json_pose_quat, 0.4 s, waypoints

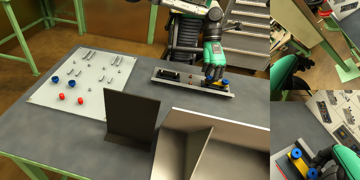R 505 3 43, -1 0 -100, 98 20 -1, 17, tips 14 30 124, 23 63 125, 6 61 124, -10 42 57, -22 41 52. L 352 480 230, 0 0 -100, -100 0 0, 96, tips 15 12 123, 21 -106 124, 4 -106 125, -13 -107 122, -28 -104 102. Base. Camera 1056 -263 457, -72 -3 -69, -10 99 6
{"right": {"position": [0.505, 0.003, 0.043], "rotation": [0.004, -0.634, -0.773, 0.002], "gripper": 0.017, "thumb": [0.014, 0.030, 0.124], "index": [0.023, 0.063, 0.125], "middle": [0.006, 0.061, 0.124], "ring": [-0.010, 0.042, 0.057], "little": [-0.022, 0.041, 0.052]}, "left": {"position": [0.352, 0.480, 0.230], "rotation": [0.000, 0.707, -0.707, 0.001], "gripper": 0.096, "thumb": [0.015, 0.012, 0.123], "index": [0.021, -0.106, 0.124], "middle": [0.004, -0.106, 0.125], "ring": [-0.013, -0.107, 0.122], "little": [-0.028, -0.104, 0.102]}, "base": [0.000, 0.000, 0.000]}

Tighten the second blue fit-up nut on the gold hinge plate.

{"right": {"position": [0.506, 0.006, 0.043], "rotation": [0.000, -0.897, -0.442, 0.000], "gripper": 0.003, "thumb": [0.018, 0.043, 0.121], "index": [0.022, 0.058, 0.124], "middle": [0.006, 0.059, 0.123], "ring": [-0.010, 0.043, 0.056], "little": [-0.021, 0.041, 0.051]}, "left": {"position": [0.352, 0.481, 0.229]}}
